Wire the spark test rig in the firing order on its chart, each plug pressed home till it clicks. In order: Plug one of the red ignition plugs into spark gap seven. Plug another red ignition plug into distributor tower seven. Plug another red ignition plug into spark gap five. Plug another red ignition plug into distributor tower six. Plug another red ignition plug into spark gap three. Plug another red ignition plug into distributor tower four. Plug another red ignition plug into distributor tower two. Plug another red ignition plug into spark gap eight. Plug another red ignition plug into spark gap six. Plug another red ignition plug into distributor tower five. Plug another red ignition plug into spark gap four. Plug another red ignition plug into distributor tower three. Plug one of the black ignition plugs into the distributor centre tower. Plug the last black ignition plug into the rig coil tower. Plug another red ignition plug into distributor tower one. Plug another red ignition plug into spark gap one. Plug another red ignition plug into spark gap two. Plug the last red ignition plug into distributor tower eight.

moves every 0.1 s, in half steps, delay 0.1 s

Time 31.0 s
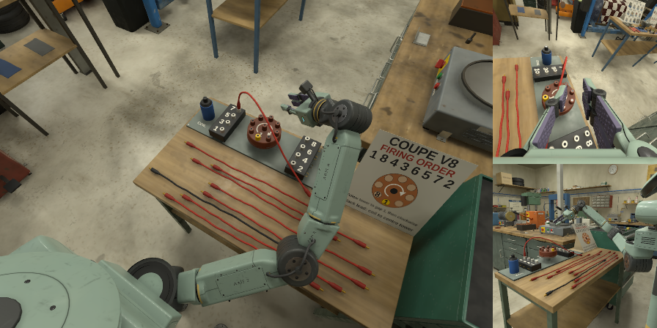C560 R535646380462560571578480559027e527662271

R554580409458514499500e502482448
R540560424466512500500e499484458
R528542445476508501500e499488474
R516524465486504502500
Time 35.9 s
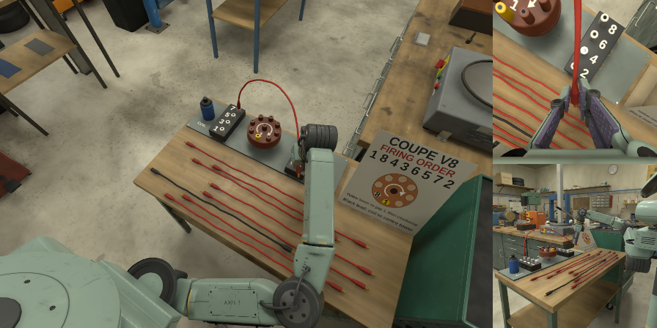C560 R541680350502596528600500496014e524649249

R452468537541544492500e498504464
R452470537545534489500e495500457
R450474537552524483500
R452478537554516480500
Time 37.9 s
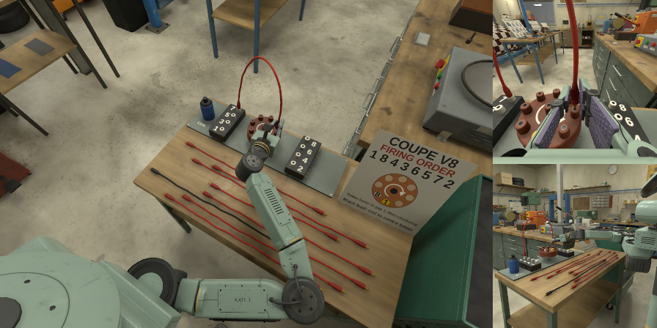C560 R526675388543526586589500455014e530669251

R500510500504500496500
R500512500e500508500
R500514500
R500514500
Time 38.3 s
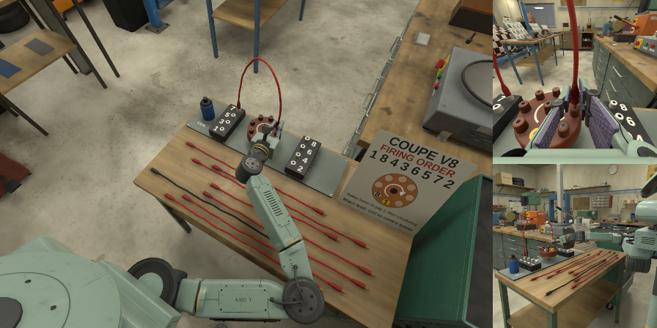C560 R526677388544524587589500455014e530671251

R500516500
R500522500
R500526500
R502526500
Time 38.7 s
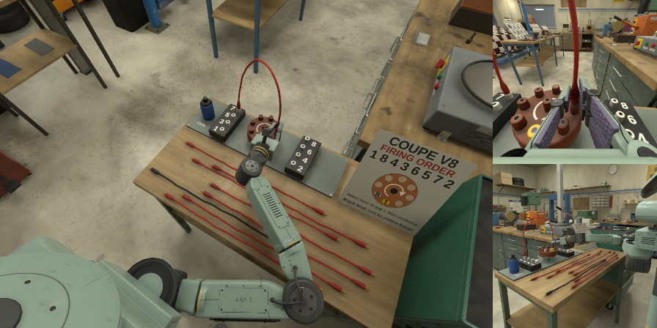C560 R525679388544522587589500455014e530674250

R502526502
R502518502
R502506502
R502502502
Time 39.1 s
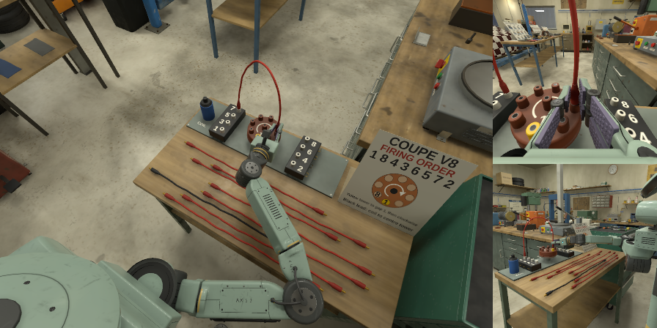C560 R526681388544522587589500455014e530676250

R500498502
R500496502
hold
hold
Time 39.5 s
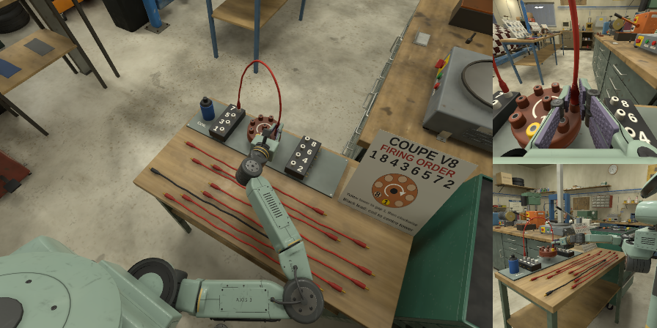C560 R526680388543524587589500455014e530674251

R500496500500500500510
R500496500500500500506
hold
hold
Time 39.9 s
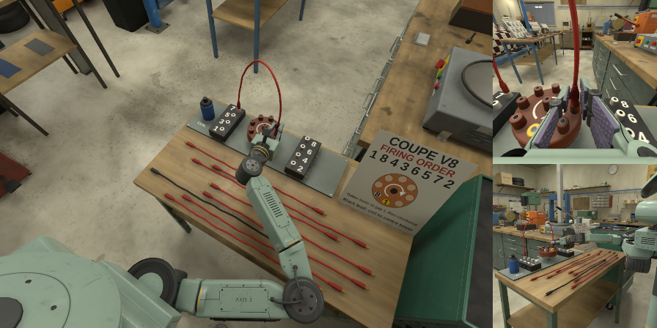C560 R526680388543524587589500455020e530674251

R497500490
R487496472e499492476
R477488449494500503500e495470457
R468480428483502508500e486438446
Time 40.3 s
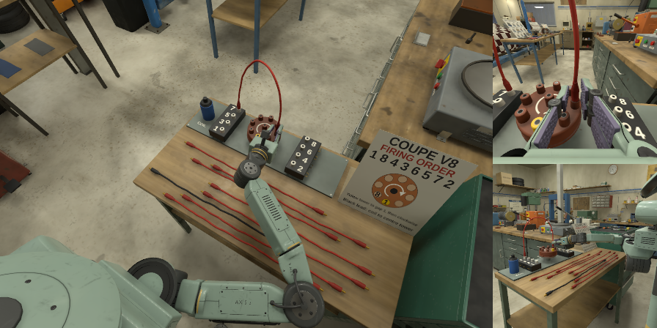C560 R524679384543525587589500455020e530673248

R456480425470506515500e476404459
R447482436457512522500
R440486461451516527507e475404546
R435492487449522529500e489448605
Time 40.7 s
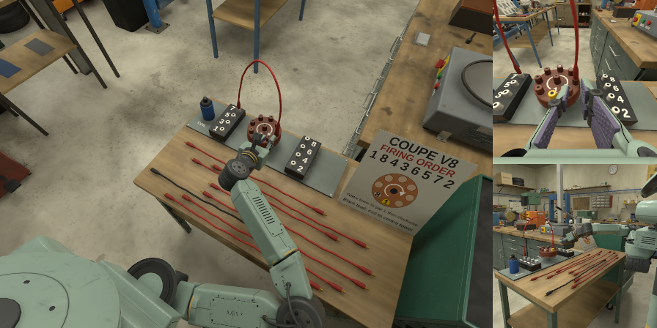C560 R514675370544549575586500450020e525656241

R435498507450524531500e496490646
R436500517452526533500e488496650
R437502521454526535500e469478637
R437502525456528537500e456470624
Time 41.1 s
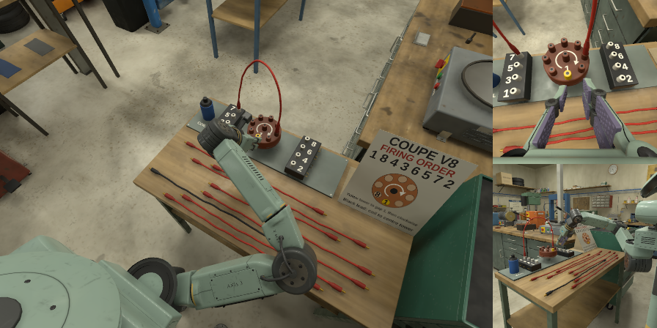C560 R500674372538580546576501435027e524650266

R437504527460530538500
R435506525464532538500e450478593
R433508525468534539500e451486583
R431510527474540537500
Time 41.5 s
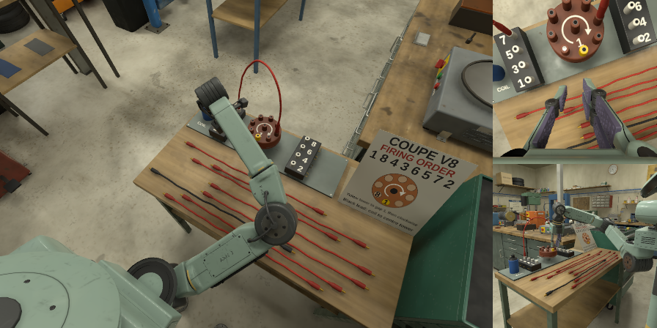C560 R487675378518597513559500419027e515644290

R431516529480544534500
R427520528484548533500
R425522526491552529500
R425524524495556524500
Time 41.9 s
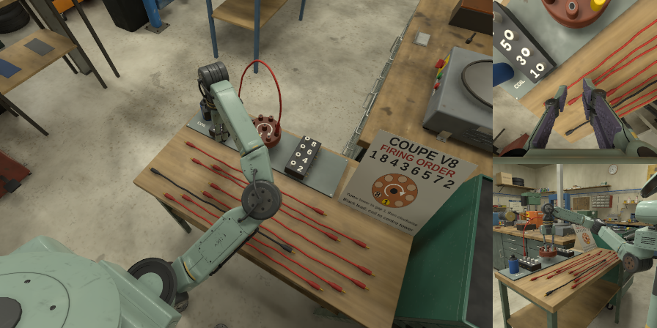C560 R472679384494600498529500404027e507646305

R425526522498558516500e493522523
R425528522501560510500e494522521
R425530522501560506500e488506517
R425532522502562504500e484496514
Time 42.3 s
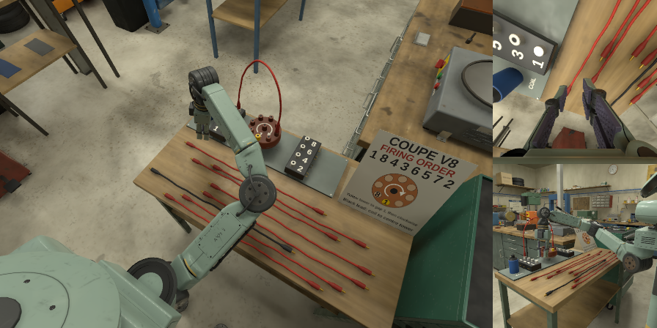C560 R456685389483599502486500401027e505650310

R427540520504560504500
R434554519504554504500
R454558513502538504500
R479550506502518502500
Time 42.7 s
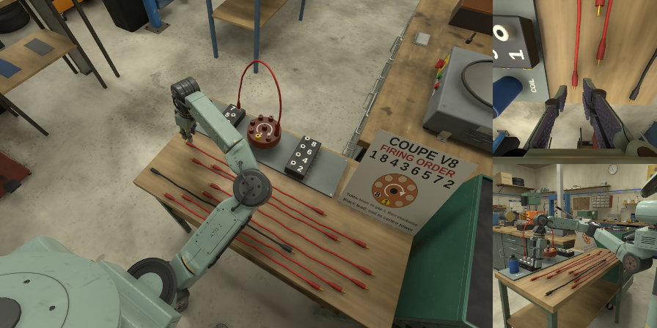C560 R441695394483598510448500415027e502650314

R496536502
R502522500
R502510500
hold
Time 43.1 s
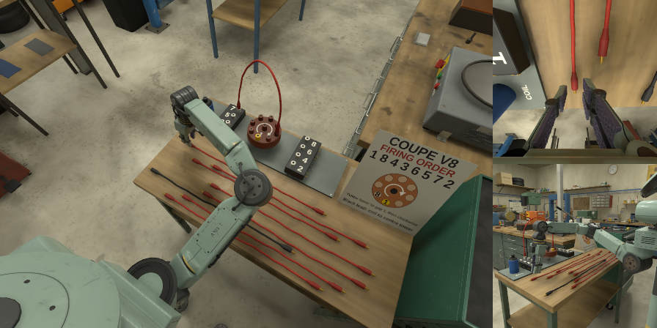C560 R440701395483598512444500417027e502652315

R500500500
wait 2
R500518500500498500500
R502534500500494500500
R504544502500494500500
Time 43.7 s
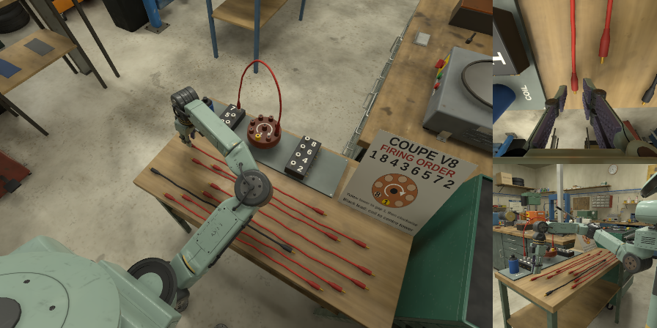C560 R440703395483598512444500417027e503653315

R504540502500494500500
R502528500
R500514500500498500473
R500506500500500500500
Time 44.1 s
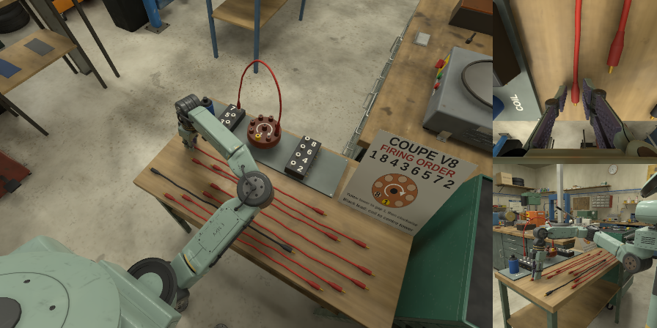C560 R440711395483598511448500415027e504657315

R500502500
hold
hold
hold
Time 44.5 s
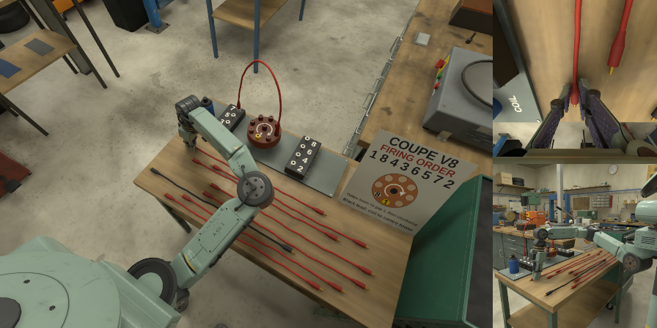C560 R440711395483598511448500415014e504657315

hold
hold
R500480500
R500456500500498500500
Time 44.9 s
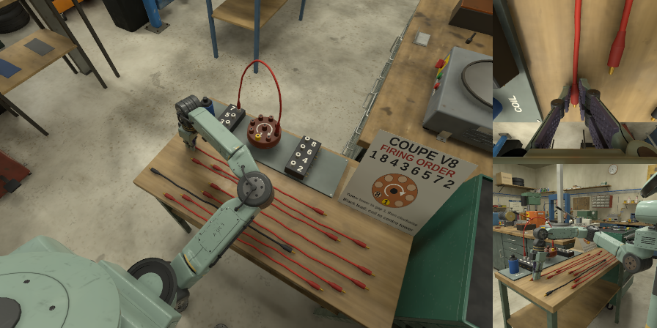C560 R440711395483598511448500415014e504657315

R504428500498490496500
R508412503495478491500
R512416505494464485500
R515432506492452479500
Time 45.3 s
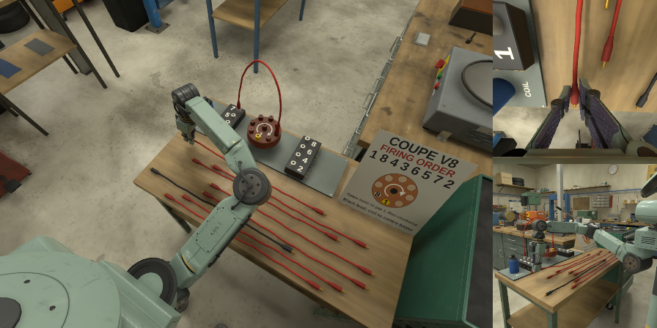C560 R441698395485598508455500411014e501651316

R517444506495446475500
R517452506497444475500
R518456504499444476500
R518460504501446474500
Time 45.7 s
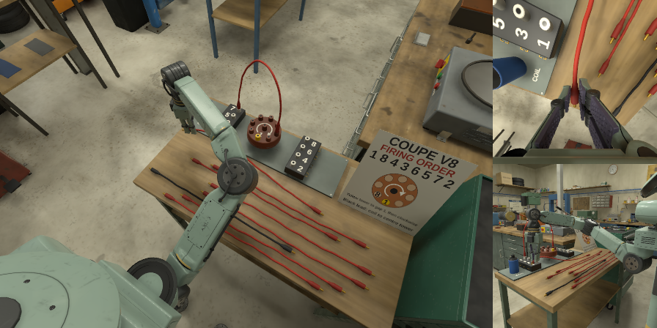C560 R445685396499600500491500400014e491644321

R520464504505446472500
R520466502507448473500e493480491
R520470500511450471500
R522474500516452467500
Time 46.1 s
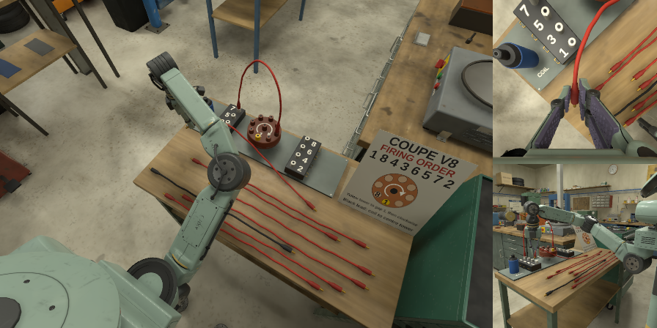C560 R449677397517598506531500405014e487639320

R522480500520454466500e527496477
R522486500524458464500e537508476
R524498501530464465500e545520477
R524502499534470463500e547518473
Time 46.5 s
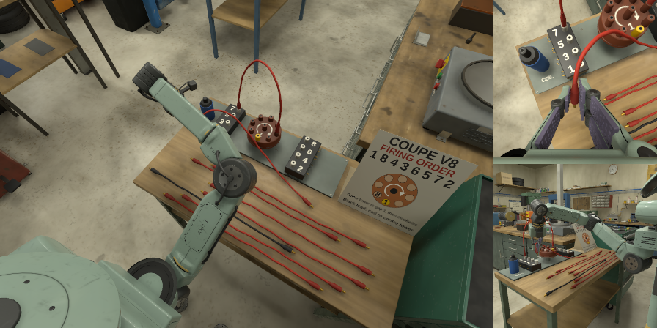C560 R454672397536589527561500421014e492637315

R524512501538476462500e547530477
R528518503542482462500e541524476
R533526512544484463500e540534480
R538526520544486465500e538540484
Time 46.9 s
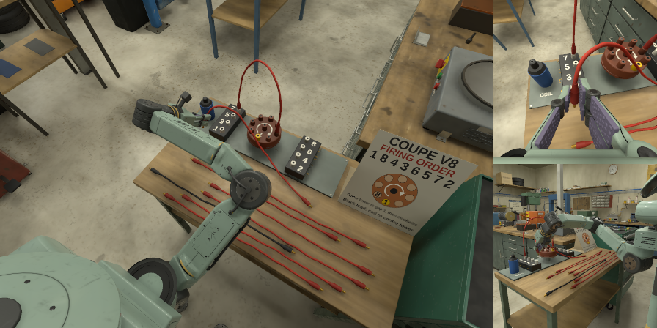C560 R459674397550565557575500434014e502643309

R544528537542488468500e532538487
R553526554535492474500e523526488
R553522564524494482500e515522496
R551518568515498492500e508520503
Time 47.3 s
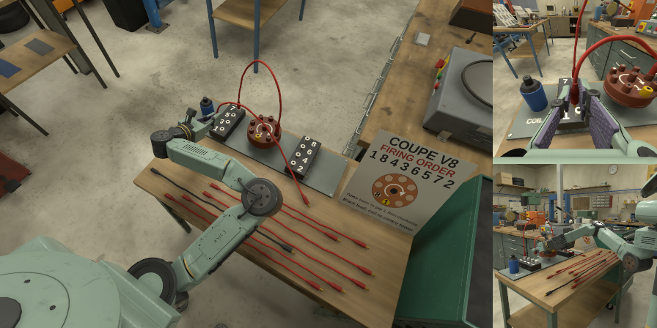C560 R469680404557533576580500440014e508650307

R545512563509500495500
R540512557504500496500
R532518544504500498500
R523520531504500498500
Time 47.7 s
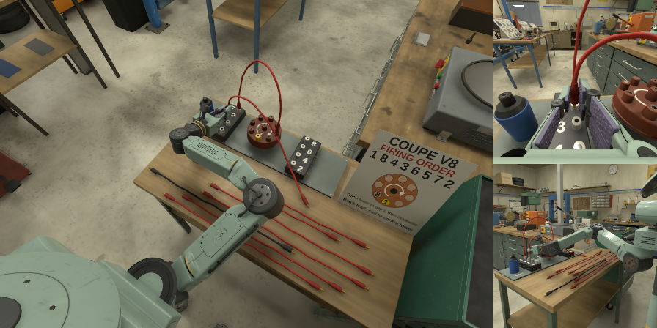C560 R479684417557524578581500441014e509654308

R512514517
R505506507
R500502500
hold
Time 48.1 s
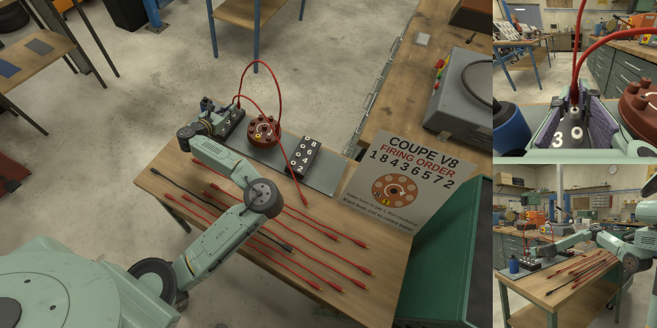C560 R482687421558522579581500441014e509657309

R500500500
hold
hold
hold
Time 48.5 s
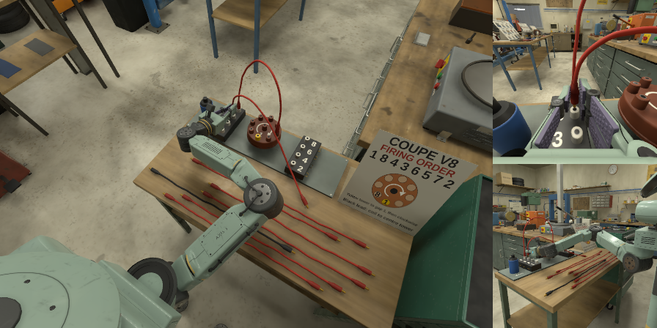C560 R482687421558522579581500441014e509657309

hold
R500504500502500496500
R500508498504500496500
R498512498
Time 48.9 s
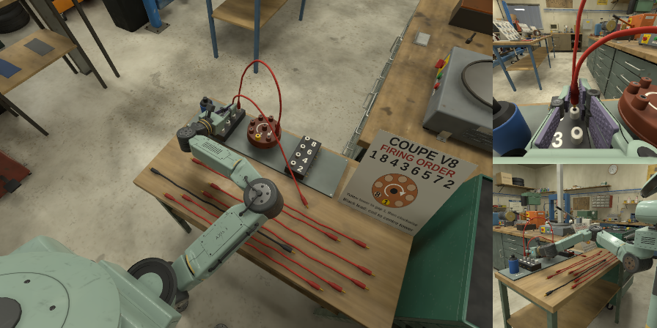C560 R482687421558521579581500441014e509658310

R500514500
R500516500500500498500
R500518500
R500520502
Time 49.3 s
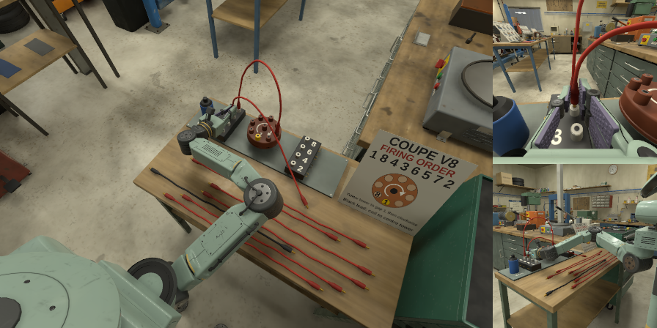C560 R482690421558519579581500441014e509659310

R502524502
R502524502
R502526502
R502520502e498498502
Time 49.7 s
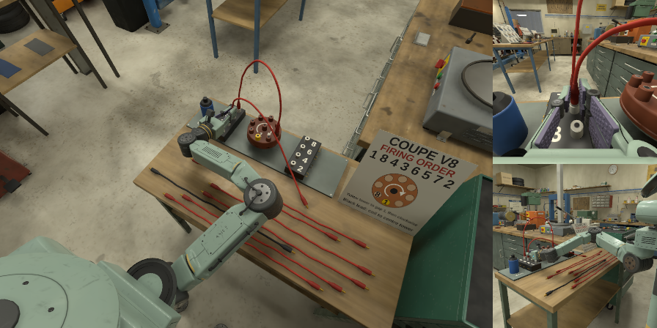C560 R482691421558517580581500441014e509661311

R502504502
R502500502
R502496500
R500494500
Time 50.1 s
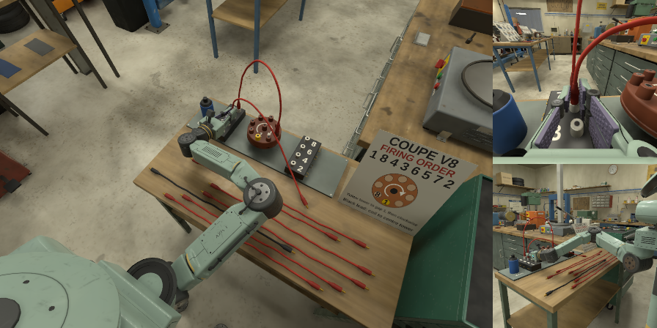C560 R482692421558518579581499441014e509660311

hold
hold
R500496500502500500510
R500496500502500500507
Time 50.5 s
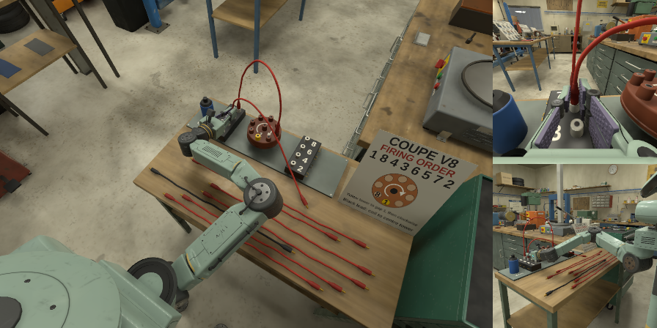C560 R482692421558519579581499441014e509660311

R500496500
hold
R495500491
R483496474
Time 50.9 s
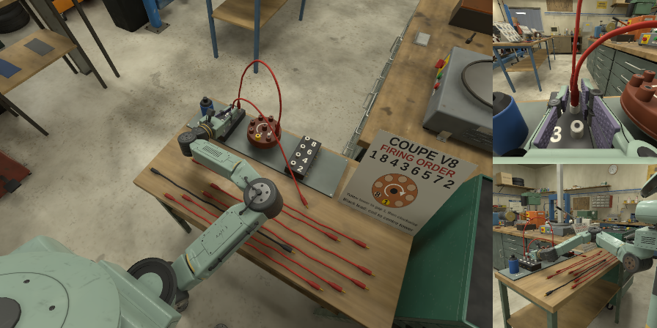C560 R482692421558519579581500441021e509660311

R467490452496500502500
R453486433489500507500e501478488
R445482416481498512500e504470480
R442480401474498517500e509470473
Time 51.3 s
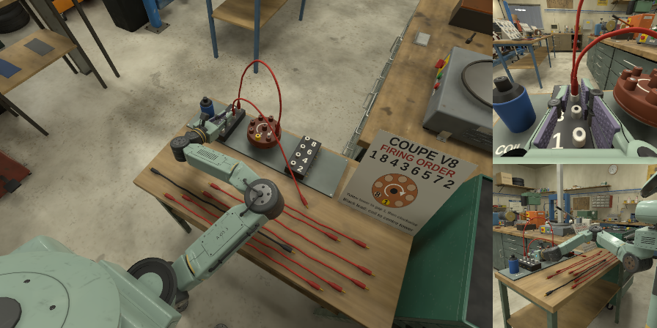C560 R475690412557523579581500441021e510657309

R469480392463492522506
R518482393455486527500
R563482402451480529500
R592484413449476527500
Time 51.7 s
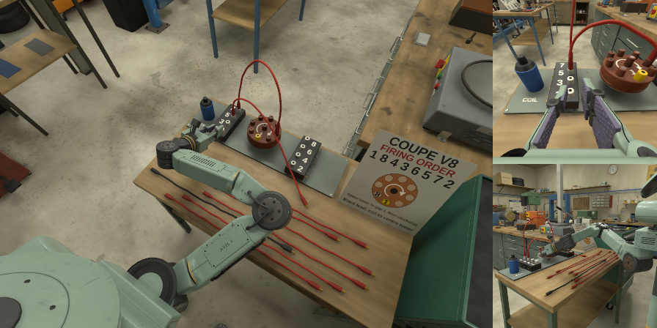C560 R469686390547550573584499447027e516653296

R605488423449472523500e554542373
R612490428449472521500e537542397
R614494428452470517500e522536422
R612496428454466513500e515528439
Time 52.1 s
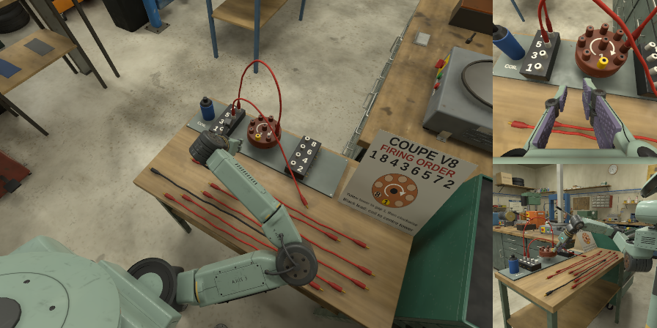C560 R490683373523580556593499464027e527660269

R612500430459464510500e509520455
R614506428461460506500e504508464
R610510429466458502500e497480457
R610512427468456499500e491458457
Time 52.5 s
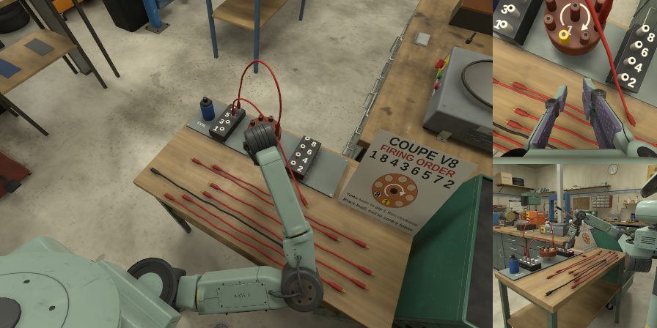C560 R513683357504594533599499490027e529665257

R610516427472454497500e486448458
R608520429474452495500e488462466
R602530432479456494500e494486477
R587544441481462492500e494490477
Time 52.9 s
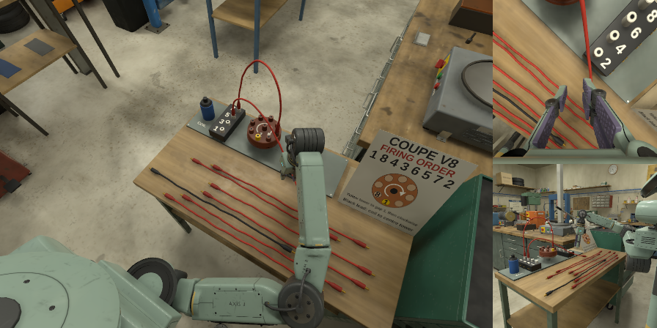C560 R536686341497599512597500524027e527656249

R563552456487472493500e498494484
R530548481492486495500
R506538497
R500522502
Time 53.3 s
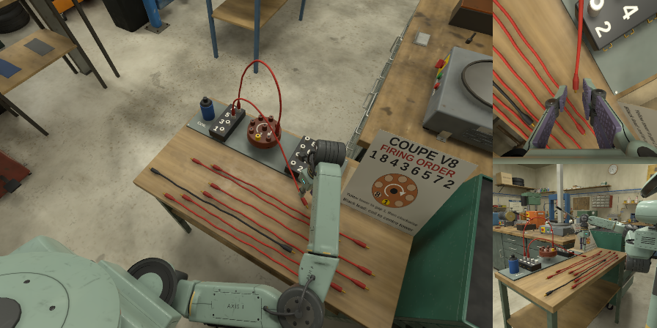C560 R549696331498600502590501543027e526656245

R500510500
hold
hold
hold
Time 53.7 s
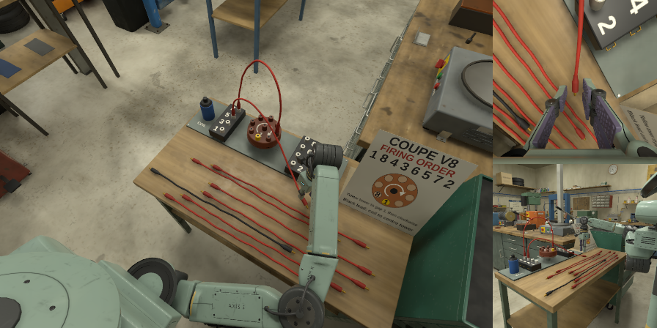C560 R549699331499600502590500543027e527658245

R498518502498500498500
R498538504494502497500
R499550506492504497500
R500546504494504495500
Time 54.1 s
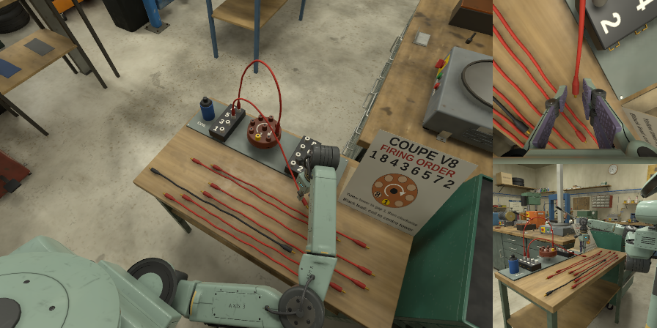C560 R549703332500600500590500543027e527659246

R500530502496502498500
R500514500498500500473
R500504500500500500500
hold
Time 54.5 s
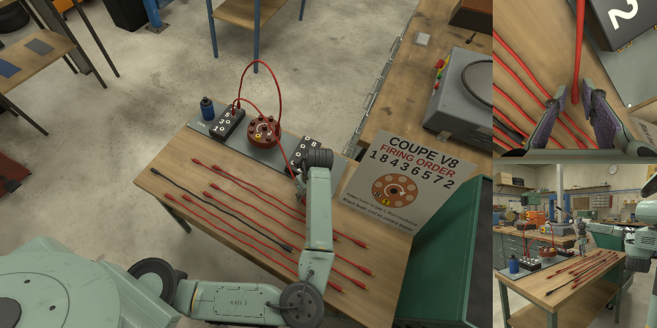C560 R549710332502600496591500541026e528661247

hold
R500500500
hold
hold
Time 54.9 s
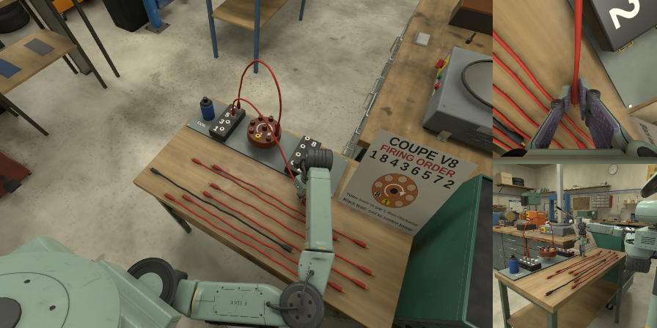C560 R549710332502600496591500541014e528661247

hold
R500480500
R498456502500502500500
R491428507502508500500
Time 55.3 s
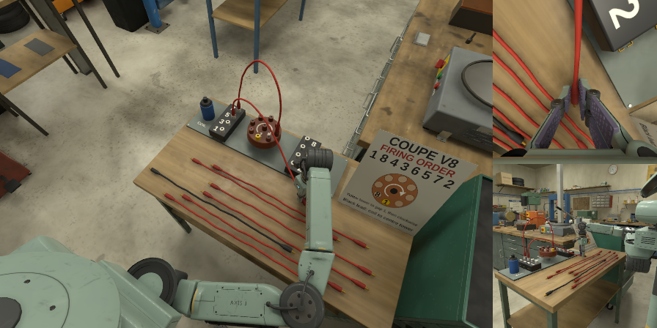C560 R549709332502600496591500541014e528660247

R480414518506516503500
R460414536510532503500
R442426552516546504500
R433440561518554504500
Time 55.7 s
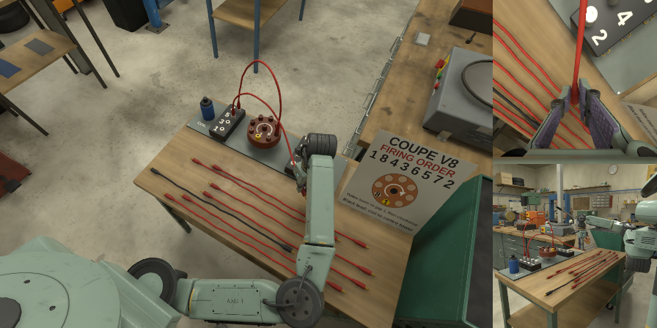C560 R544692336500600501596499529014e525652250

R429450561522554504500
R431458559524552501500
R432462557528552499500e498496504
R434468555533550495500e507518507
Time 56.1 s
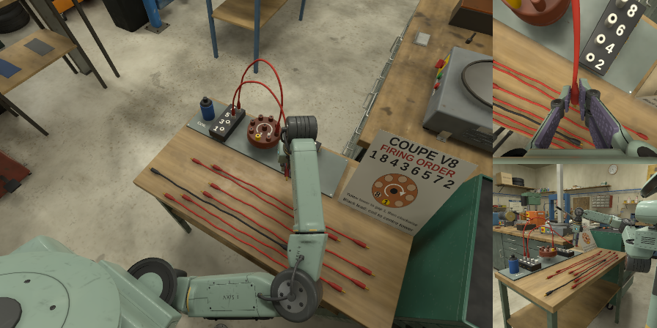C560 R530681349503599515600499490014e523645253

R436472553535546492500e509522509
R440474550538542486500e508518515
R441476546538542484500e502506518
R441480546540540480500e501504532
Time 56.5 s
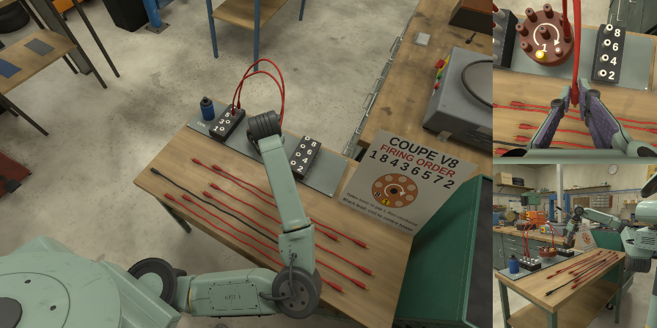C560 R517674361518592536590499457014e524648256

R445484544539536476500e499506550
R447486545539534472500e491496565
R451488545536534468500e478476576
R461488548534534465500e470480595
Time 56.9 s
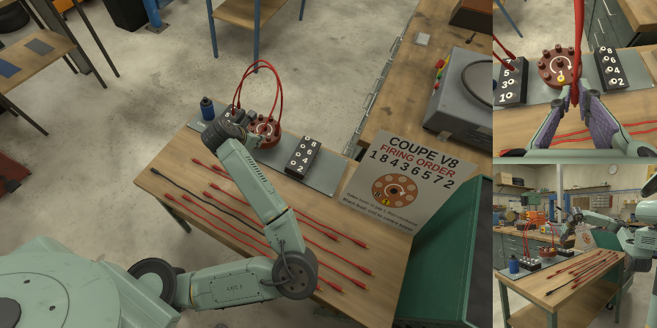C560 R505671371546573551575500433014e524648266

R470492553532536465500e459476604
R492496559530534465500e449472599
R513496562526530465500
R540500557519524472500
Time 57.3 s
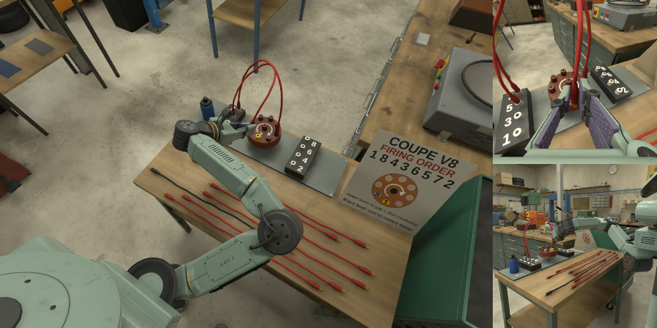C560 R499669383574546549555500417014e516643287

R563506551512516481500
R574510542505510488500
R575512534503506492500
R567512531503504494500
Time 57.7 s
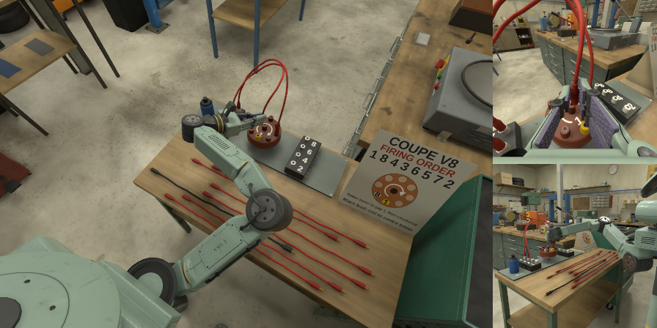C560 R511670393587528541543500410014e511643296

R563514527
R548518521500502498500
R535520514500502498500
R517514508
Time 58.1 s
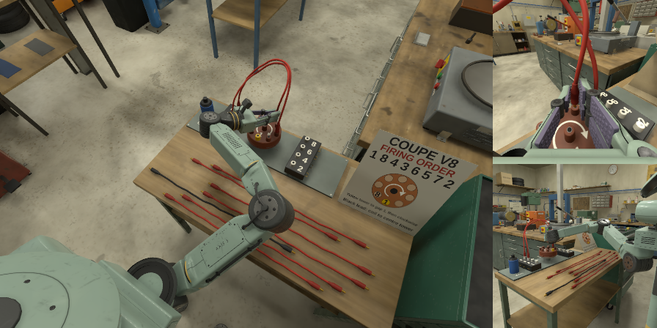C560 R523673399589525539540500409014e513646297

R506508501
R500504498500500500500
hold
hold
